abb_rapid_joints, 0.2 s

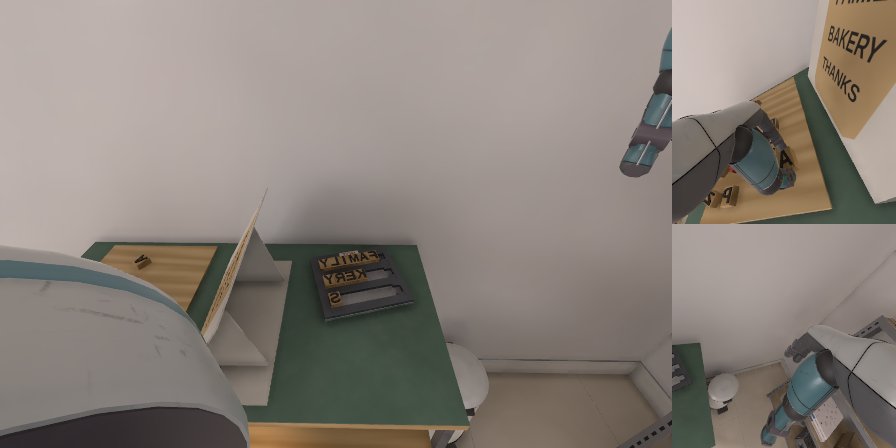R joints 118 20 -63 111 70 -113 81, 596 75 1374, 0 0 -100, 100 0 0, 119, tips 21 -14 152, 30 130 154, 6 130 155. L joints -46 2 64 141 36 -61 32, 59 617 901, 1 2 -100, -50 -86 -3, 19, tips 21 -30 153, 23 -84 155, 9 -54 85. Torso joints 508. Base. Camera 153 64 1493, 53 60 -60, 75 -66 0
T_ROB_R: MoveAbsJ [118.3,20.0,-63.5,111.2,69.7,-113.3,80.7], vmax, fine, tool0;
T_ROB_R: g_MoveTo 119.0;
T_ROB_R: Set_thumb [21.3,-13.6,151.9];
T_ROB_R: Set_index [29.9,129.6,153.6];
T_ROB_R: Set_middle [5.7,130.3,154.5];
T_ROB_L: MoveAbsJ [-46.0,2.3,63.7,141.3,36.0,-61.4,31.9], vmax, fine, tool0;
T_ROB_L: g_MoveTo 18.8;
T_ROB_L: Set_thumb [21.3,-29.8,152.8];
T_ROB_L: Set_index [23.3,-84.2,155.0];
T_ROB_L: Set_middle [9.0,-53.9,84.5];
Set_torso [508.0];
Set_base [0.0,0.0,0.0];

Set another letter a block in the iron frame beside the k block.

T_ROB_R: MoveAbsJ [118.3,19.9,-63.5,111.1,69.6,-113.3,80.7], vmax, fine, tool0;
T_ROB_R: Set_thumb [21.2,-13.5,151.9];
T_ROB_R: Set_middle [5.7,130.2,154.5];
T_ROB_L: MoveAbsJ [-44.8,9.9,69.4,142.2,42.1,-68.0,37.5], vmax, fine, tool0;
T_ROB_L: g_MoveTo 3.8;
T_ROB_L: Set_thumb [22.8,-43.3,150.3];
T_ROB_L: Set_index [24.8,-69.7,151.5];
T_ROB_L: Set_middle [9.0,-53.9,80.5];
Set_base [0.0,0.1,0.0];
